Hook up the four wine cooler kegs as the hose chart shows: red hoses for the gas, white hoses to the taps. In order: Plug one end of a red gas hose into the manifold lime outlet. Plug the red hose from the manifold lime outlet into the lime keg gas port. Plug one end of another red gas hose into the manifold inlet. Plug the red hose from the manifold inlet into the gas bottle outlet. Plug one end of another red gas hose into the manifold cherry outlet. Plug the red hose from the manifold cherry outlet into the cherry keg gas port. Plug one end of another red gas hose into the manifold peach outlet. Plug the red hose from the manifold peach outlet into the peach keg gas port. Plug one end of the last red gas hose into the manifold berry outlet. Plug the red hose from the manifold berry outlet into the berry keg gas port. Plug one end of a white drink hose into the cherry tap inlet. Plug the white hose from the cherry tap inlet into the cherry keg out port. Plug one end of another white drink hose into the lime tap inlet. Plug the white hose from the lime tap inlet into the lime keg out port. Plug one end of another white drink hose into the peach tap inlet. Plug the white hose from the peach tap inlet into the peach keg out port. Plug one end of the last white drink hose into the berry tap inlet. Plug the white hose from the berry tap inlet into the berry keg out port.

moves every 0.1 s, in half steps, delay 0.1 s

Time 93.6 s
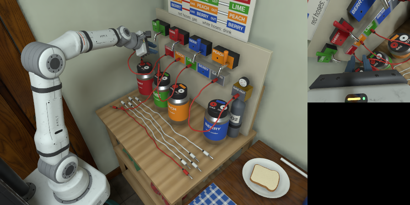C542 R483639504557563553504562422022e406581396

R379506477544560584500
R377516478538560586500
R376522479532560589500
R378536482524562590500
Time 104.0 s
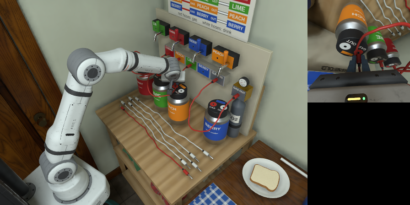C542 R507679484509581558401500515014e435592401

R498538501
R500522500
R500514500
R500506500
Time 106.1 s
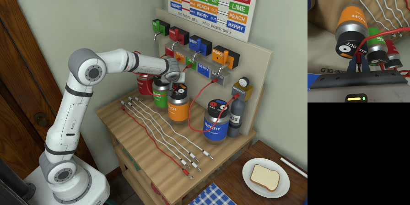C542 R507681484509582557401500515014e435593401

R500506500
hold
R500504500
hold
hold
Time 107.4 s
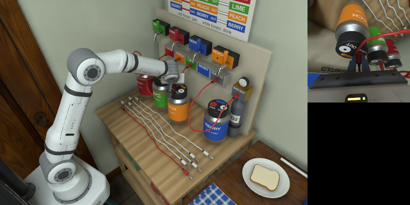C542 R507681484510579560401501515014e435592401

R501522504486500508500
R498522504484500499500
R498522501493500498500
R498520501502500499500
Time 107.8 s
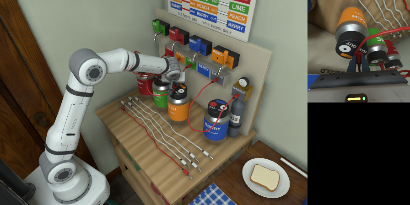C542 R507681484509583555401501515014e435593402

R500514500
R500506500500500503500
R500504500
hold
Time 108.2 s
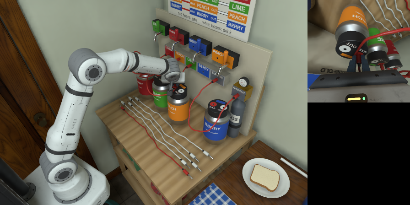C542 R507681484509582557401500515014e435592401

hold
R500500500500500500500
hold
hold
hold
R500500500500500500516
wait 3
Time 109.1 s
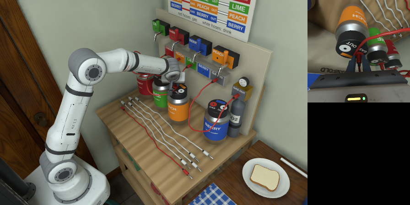C542 R507680484509582557401501515022e435592401

hold
hold
R500490500
R500460500500502503500
R499426498
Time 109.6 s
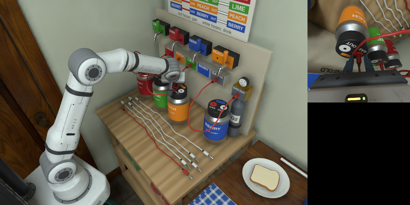C542 R507680484509582557401501515030e435592401

R496396491
R491384474496498495500
R480386447488496484500
R471398422479496476496
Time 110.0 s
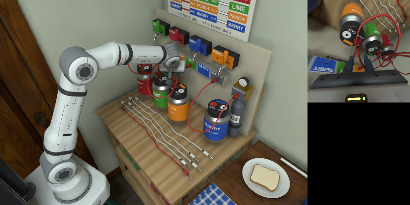C542 R506658480510583555401502515030e425585394

R464416397471498472500
R467442377465500471500
R467474361459502473500
R467500354455504477500
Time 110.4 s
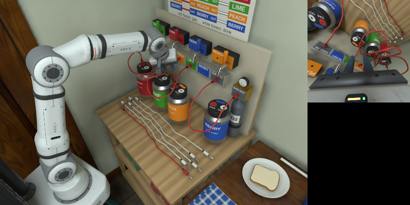C542 R500643461525588540403522511026e411579384

R469516350453506481500
R474532354451506482500
R479554360447504487500
R483576372442500494500
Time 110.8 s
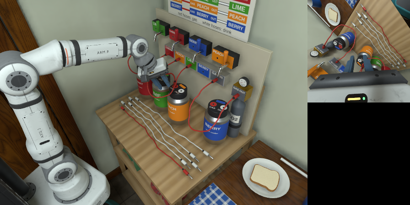C542 R494645431540591510408540505026e396575372

R492598388439496499500
R500614404437492503500
R505626421435486507500
R510632434434480510500
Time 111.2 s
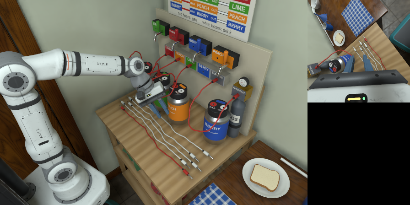C542 R492664407543587474410540486026e398576374

R513634445436474511500
R515634451438470512500
R518634454444468512500
R518630461453470514500
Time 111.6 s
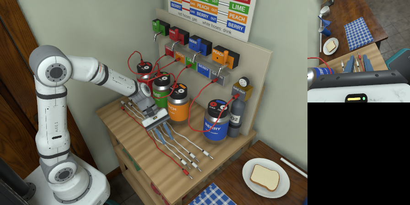C542 R495690395544571445412521456026e418582389

R521622471467476513500
R526610488480484507500
R534594509491492504500
R539578525
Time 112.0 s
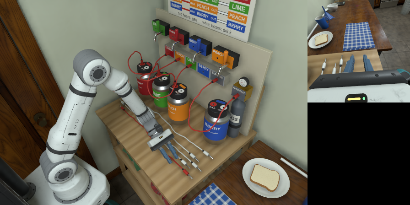C542 R500715389550559436421501439026e440596404

R537562529
R529544521
R514522512
hold
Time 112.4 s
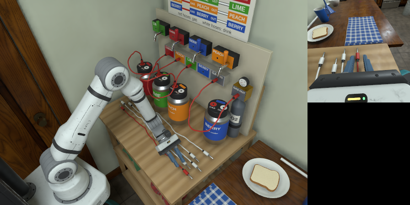C542 R508729394550558436421499439026e450608411

hold
hold
R509508486
R518518474499502498500
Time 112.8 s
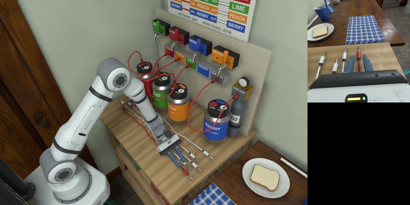C542 R508729395550558436421499438026e451609412

R521526469499504498500
R517528477499504498500
R511528484
R504528492
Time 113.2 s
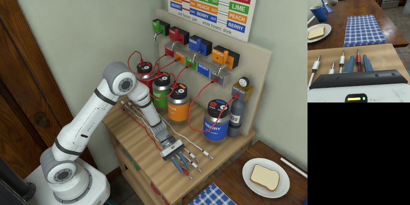C542 R512735389549557434420500440026e457615410

hold
R498506501
hold
R500500500500500500474
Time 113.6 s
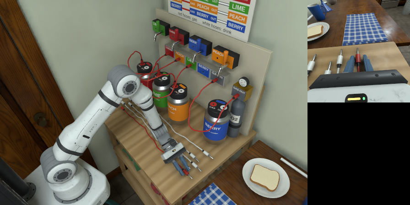C542 R512738388549557434420500440026e458616411

hold
hold
hold
hold
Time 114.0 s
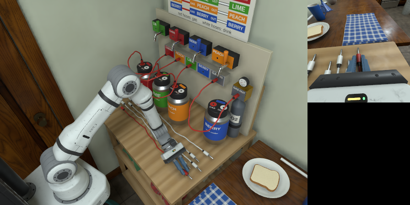C542 R512738388549557434420500440015e458616411

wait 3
R499468498
R496434495
R481404482496504501500
R467392470490510500500
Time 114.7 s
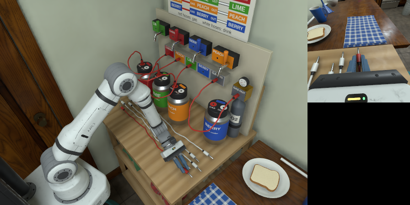C542 R512731388549557434420500440014e455611409

R456382476487512500500
R449376489487510500500
R446374506489508498500
R446374518490508497500
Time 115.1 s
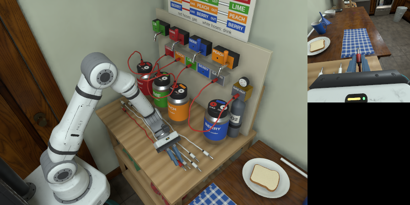C542 R504708384545552428416496445014e440596401

R448376527496508498500
R448378534499506498500
R453380541504506499500
R461382548509506498500
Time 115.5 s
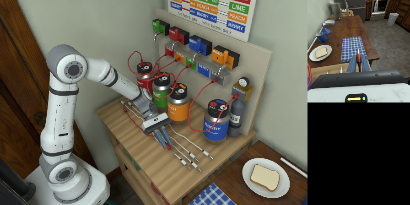C542 R491679390542550424414496449014e416582391

R478386560513508500500
R499392574517504502500
R529410591516484501500
R556428600513464497500
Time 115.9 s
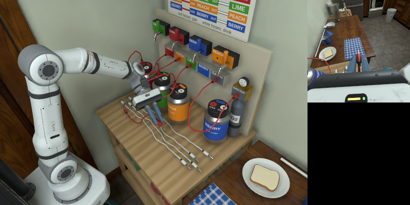C542 R487658401539557427412499452014e408579386

R579450603508454497500
R594468607502452499500
R598482612497454500500
R592488614494450499500
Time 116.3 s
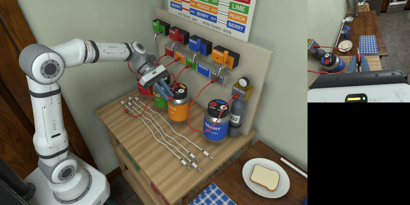C542 R501647422557560444429503430014e410580390

R574492610493438500500
R553498606490424503500
R531502600488410504500
R516508596487400503500
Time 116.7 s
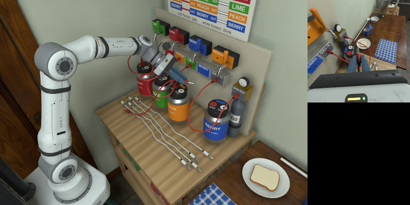C542 R517645444575559469464497407014e415582396

R505518592484396499500
R502528589484398495500
R512546582486414491500
R523562570490438493500
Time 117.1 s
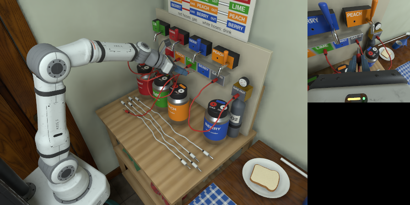C542 R519648463579558519533485407014e412580391

R537582562495466496500
R548588554499486498500
R551568544
R545538533
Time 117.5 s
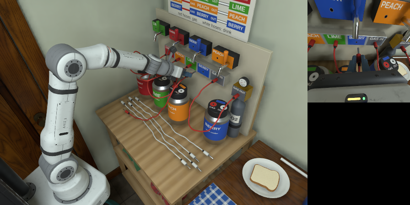C542 R527662476573556538557479421014e423586399

R527514519
hold
hold
R499500498
